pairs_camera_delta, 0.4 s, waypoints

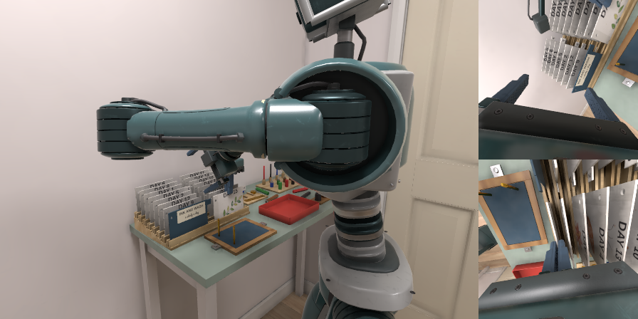R -38 109 1016, 1 97 24, -74 -15 65, 3. L -113 33 820, -61 44 66, 43 88 -18, 110. Base. Camera 452, -1 -97 -23

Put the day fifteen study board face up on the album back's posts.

R: position x=-1 y=-11 z=-2 rotation rx=+0.0 ry=-0.1 rz=+0.1 grip=-3 | L: position x=-1 y=+0 z=+0 rotation rx=+0.0 ry=+0.1 rz=+0.0 | base forward=+0 left=+0 turn_left=+0.0
